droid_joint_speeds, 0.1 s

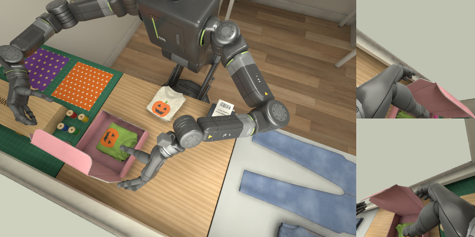R joints 84 54 -69 75 129 -44 29, 639 -207 251, -5 93 -35, 99 1 -11, 87, tips 15 -4 124, 21 98 126, 4 98 125, -13 98 122, -28 95 107. L joints 78 58 -58 108 57 -47 122, 620 186 281, 43 -85 -29, -81 -51 29, 93, tips 15 7 124, 21 -101 126, 4 -101 126, -13 -101 122, -28 -101 104. Torso joints 207. Base. Camera 565 353 779, -30 -21 -93, -54 84 -1

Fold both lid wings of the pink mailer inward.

[0.31, 0.01, -0.36, 0.15, -0.36, 0.31, 1.15, 0.06, 0.000, -0.010, 0.000, 0.000, 0.010, 0.000, 0.000, 0.017, 0.000, 0.000, 0.020, 0.001, 0.008, 0.012, -0.004, -0.01, -0.02, 0.03, -0.11, 0.14, 0.04, 0.01, 0.03, 0.000, 0.000, 0.000, 0.000, 0.000, 0.000, 0.000, 0.000, 0.000, 0.000, 0.000, 0.000, 0.000, 0.000, 0.000, 0.000, 0.000, 0.000, 0.00]
